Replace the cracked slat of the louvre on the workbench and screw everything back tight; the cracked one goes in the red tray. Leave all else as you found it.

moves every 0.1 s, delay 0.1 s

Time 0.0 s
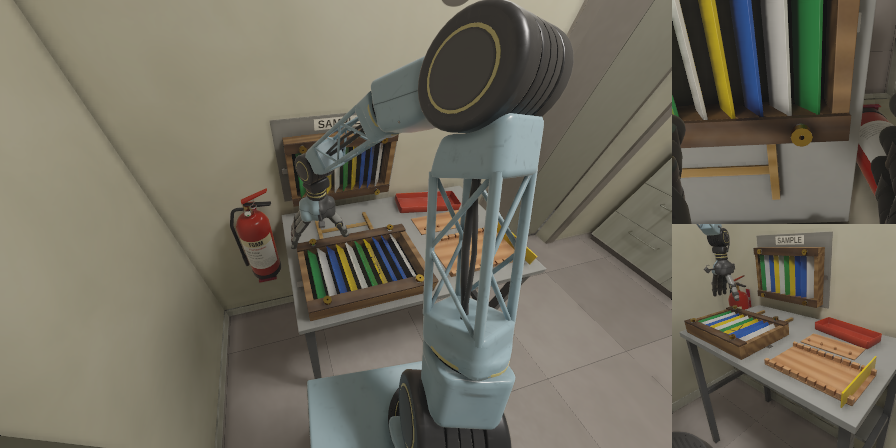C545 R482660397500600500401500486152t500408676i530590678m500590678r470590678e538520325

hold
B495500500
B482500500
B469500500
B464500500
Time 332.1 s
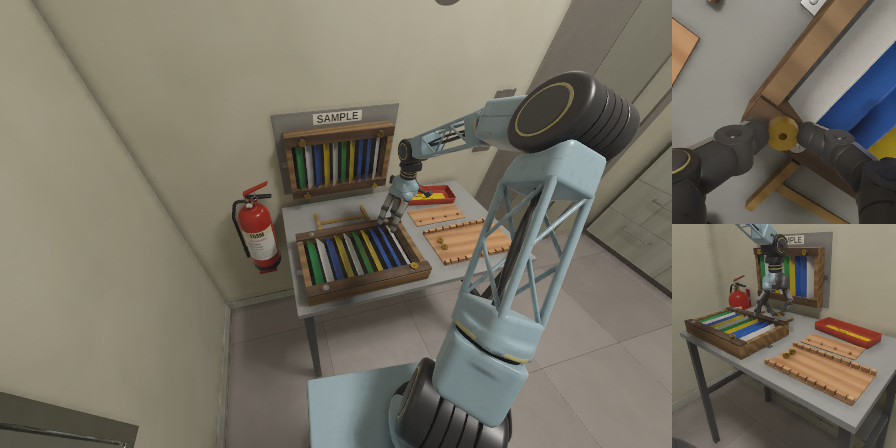C545 R559670437500600500451500413020t500477675i530594676m500519678r470594677e585542342

R476504504500456500500
R480506504500463501500
R486506503500473501500
R491506501500483501500
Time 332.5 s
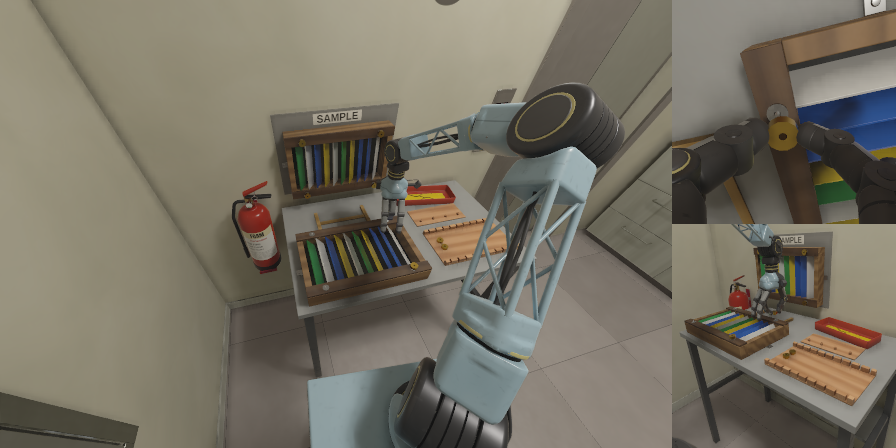C545 R549672439500600500511500401020t500477675i530594676m500519678r470594677e588547346

R495504500501492500500
R498502499501497500500
hold
hold
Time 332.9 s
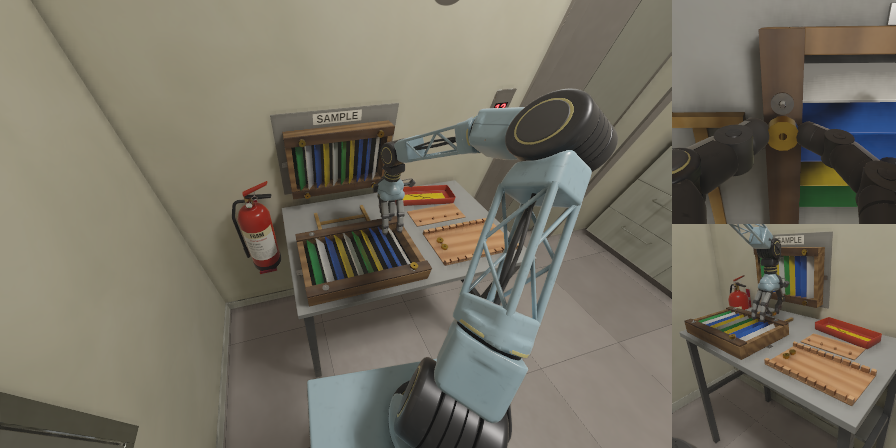C545 R548673439500600500518500402020t500477675i530594676m500519678r470594677e588548346

hold
R503501501
R505503502499500500500
R509506502
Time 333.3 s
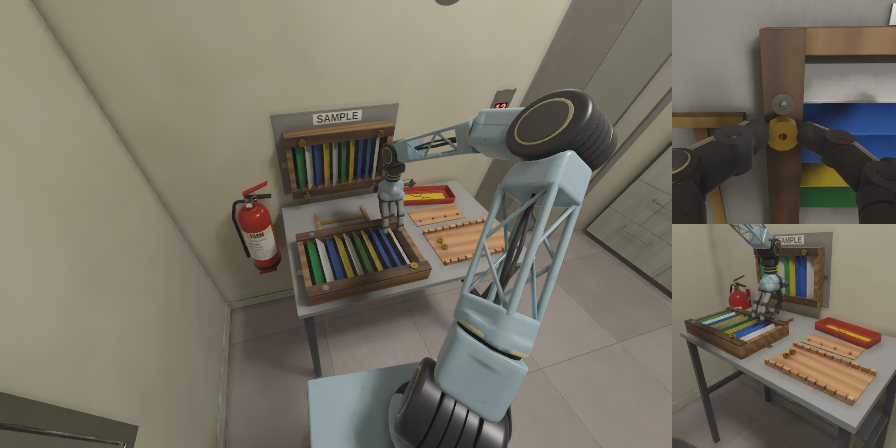C545 R549674439500600500518500402020t500477675i530594676m500519678r470594677e589548347

R509507502
R507506501
R503504501
hold
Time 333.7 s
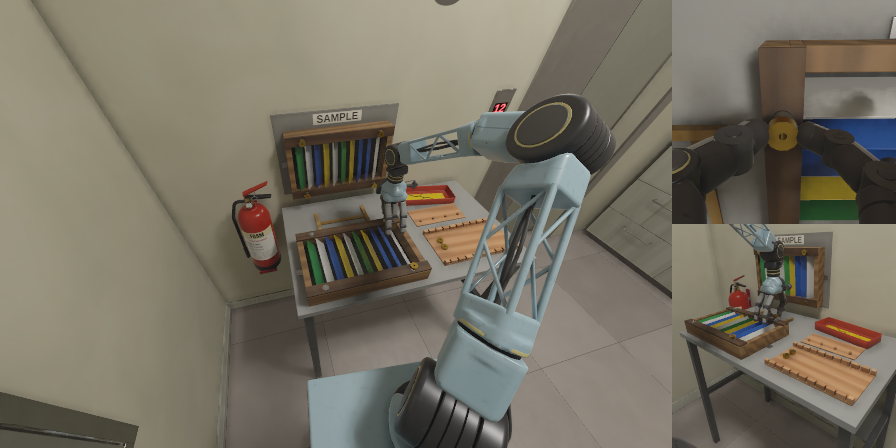C545 R551676440500600499518499402020t500477675i530594676m500519678r470594677e590550347

hold
hold
R500501500
R500502500
R500503500
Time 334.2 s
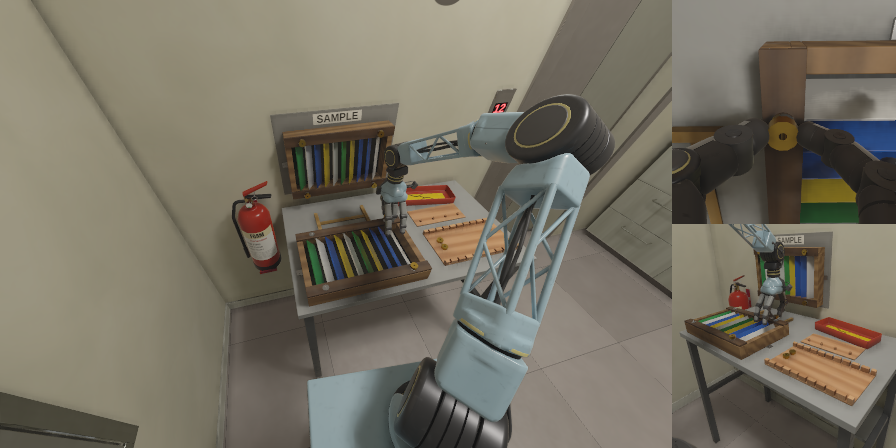C545 R552677440500600499518500402020t500477675i530594676m500519678r470594677e590550348

R500503500
hold
hold
hold
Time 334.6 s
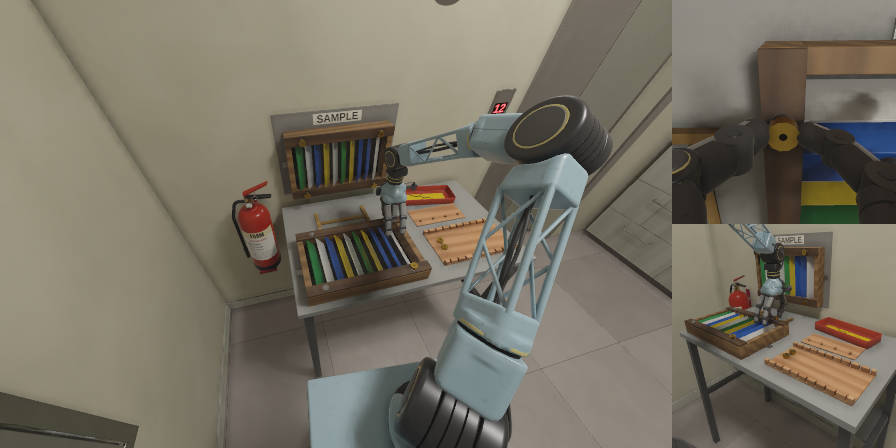C545 R551678440500600499518499402020t500477675i530594676m500520678r470594677e590551348

R500500500500519499500
R500501500500538499500
R500501499500550500500
R501501499500551500500
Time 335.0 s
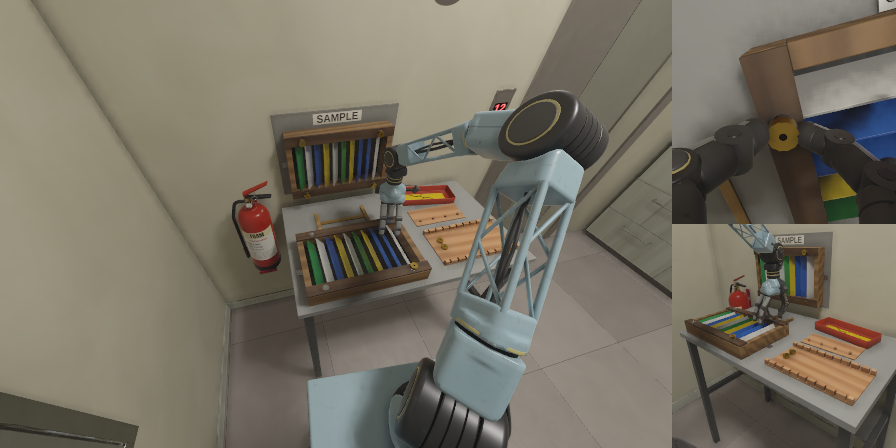C545 R551678440500600499477499403020t500477675i530594676m500520678r470594677e585547348

R501501499500551500500
R500501500500551500500e480491499
R501500499500552500500
R501501499500553500500
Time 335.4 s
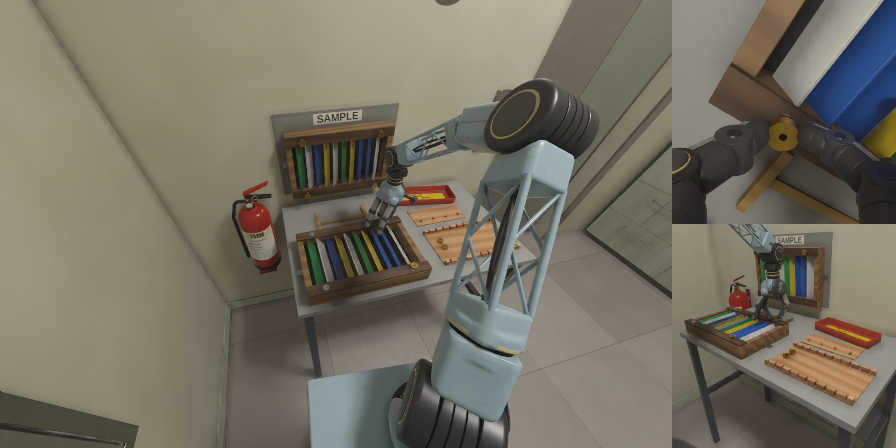C545 R551678440499600500419499442020t500477675i530594676m500520678r470594677e576543348

R500501499500553500500
R500501499499552500500
R500500500499545500500
R500498500499526499500t500512496m500478491
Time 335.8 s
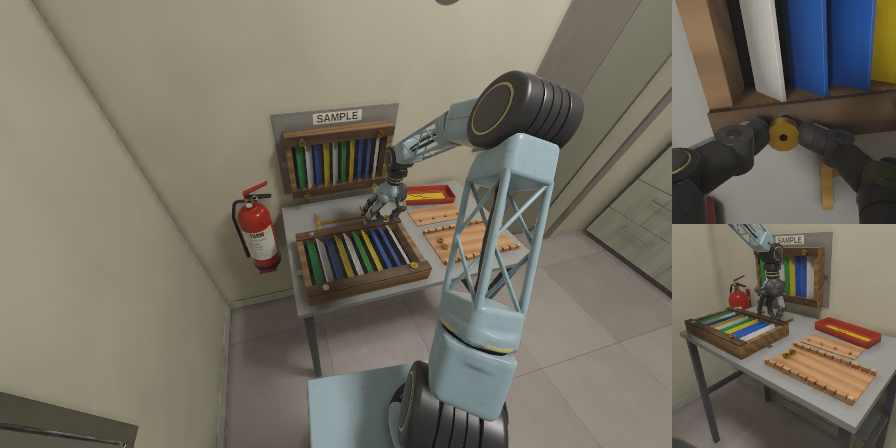C545 R551678439499600500400499508020t500477675i530594676m500520678r470594677e567540348

R501496499500509499500
hold
hold
hold
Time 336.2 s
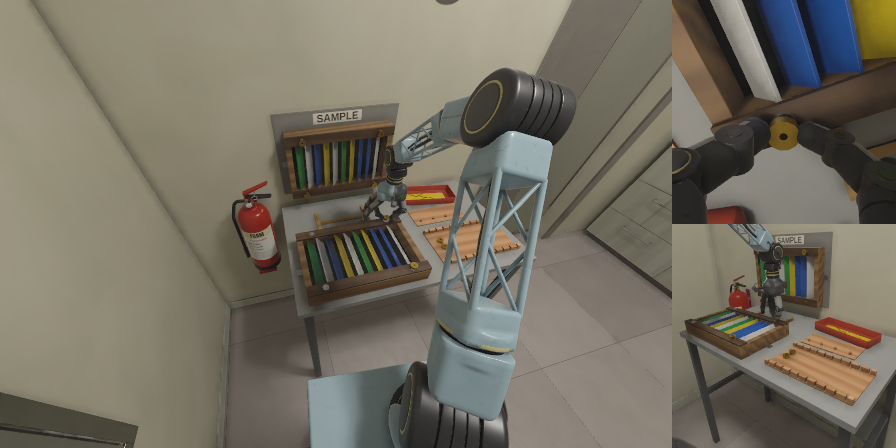C545 R551677439500600500401500516020t500477676i530594676m500520678r470594677e565539347

R501498499t500507498m500486495
Rt500501500m500498500
Rt500499500m500501500
R500499500
R495498501t500499499m500500499
R489498501t500499499m500500499
R485498494t500496500m500503500
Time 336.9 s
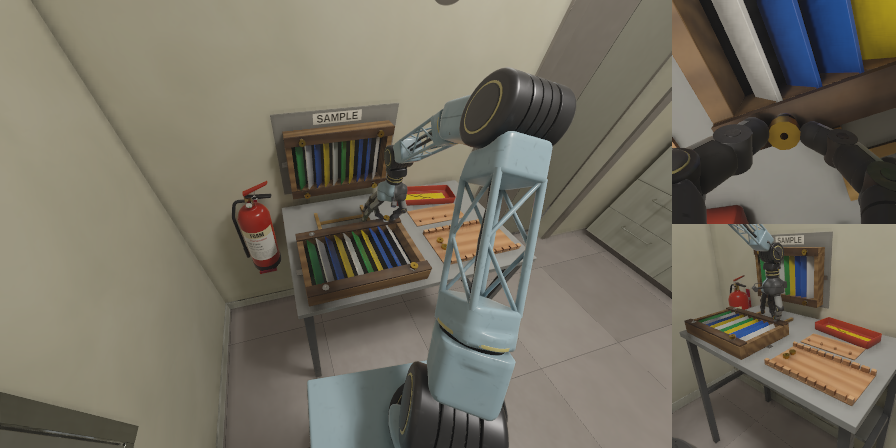C545 R550677440500600500401500516025t500474676i530594676m500522678r470594677e564539347

R484499486t500495499i500514493m500507500r500514493
R480499486i500520489m500506500r500517491
R477500493i500520488r500517490
R478500506i500516489r500515489
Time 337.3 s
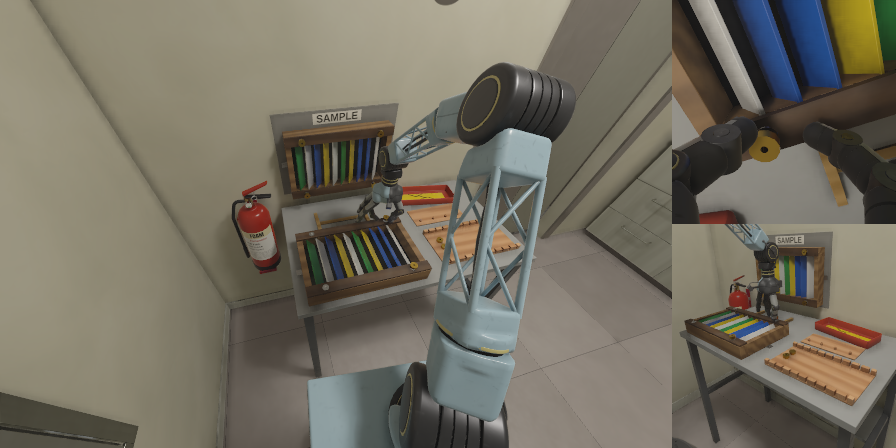C545 R543676436500600500401500516039t500466676i530611667m500528678r470609669e561537346

R482501515t500502499i500512491r500514489
R490500523i500509493r500511491
R501501528t500501500r500507494
R513501523t500500501i500502498
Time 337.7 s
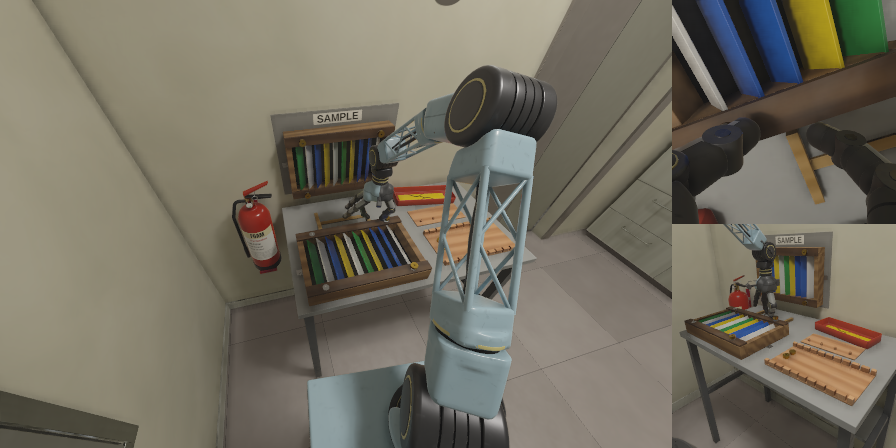C545 R538676441500600500401500516036t500469675i530623658m500528678r470622659e559541351

R520501516i500501499r500502499
R523501505t500497502
R522500495
R516500484t500495502
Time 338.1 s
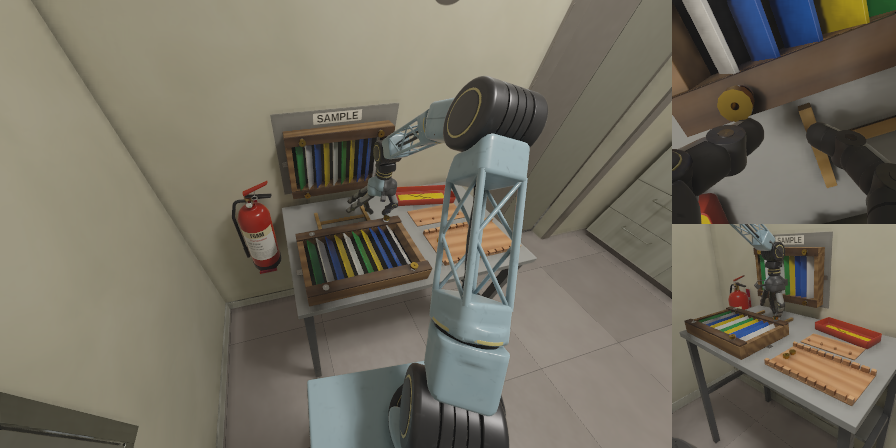C545 R545677446500600500401500516034t500471675i530624657m500528678r470625657e562543352

R509500476
R499501473t500497501
R489501475
R482501484t500502500
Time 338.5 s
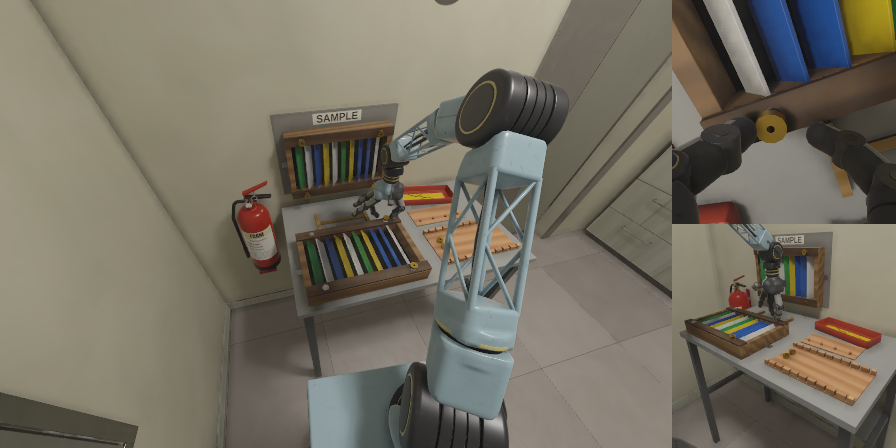C545 R547677439500600500401500516041t500465677i530624657m500528678r470625657e563538346

R478501493t500503499
R479500505t500504499
R482500515t500505499
R491500524t500505499
